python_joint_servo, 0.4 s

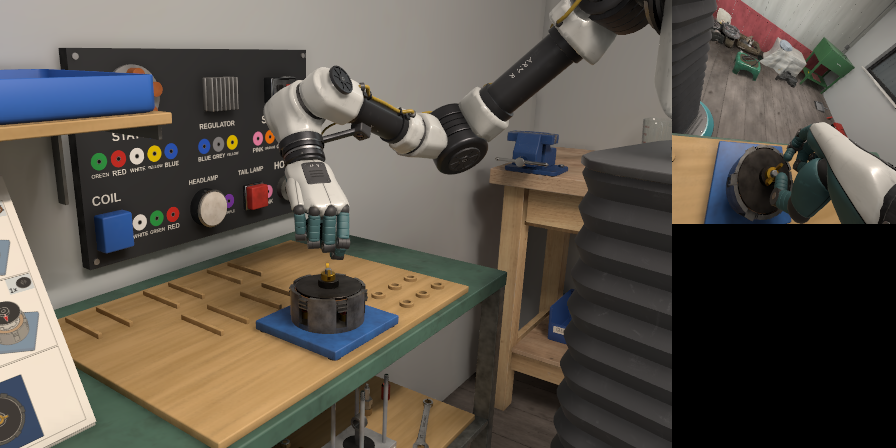R joints 14 42 100 78 -94 -59, 423 -334 121, 0 1 -100, 26 96 1, 8, tips 18 31 107, 18 64 108, 6 43 75, -10 41 66, -21 39 60. Torso joints 437. Base. Camera 904 331 405, -57 -77 -27, -80 60 1
arm.servo_j([0.249, 0.734, 1.748, 1.367, -1.647, -1.038])
arm.gripper.move(0.008)
arm.move_thumb(0.018, 0.031, 0.107)
arm.move_index(0.018, 0.064, 0.108)
arm.move_middle(0.006, 0.043, 0.075)
arm.move_ring(-0.010, 0.041, 0.066)
arm.move_little(-0.021, 0.039, 0.060)
torso.move(0.437)
base.move(0.000, 0.000, 0.000)

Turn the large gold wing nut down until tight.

arm.servo_j([0.372, 0.629, 1.609, 1.320, -1.888, -1.322])
arm.move_thumb(0.018, 0.031, 0.106)
arm.move_middle(0.006, 0.043, 0.074)
